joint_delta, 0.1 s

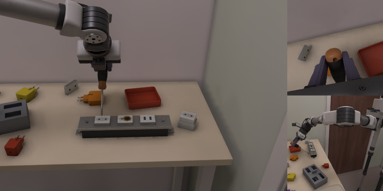R joints -50 104 106 106 123 65 -90, 864 47 123, 60 23 -77, 36 -93 -1, 30. Torso joints 552. Base. Camera 208 -280 474, 81 24 -53, 30 -95 2

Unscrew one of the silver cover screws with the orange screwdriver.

R490506490525481511496493 B500500500
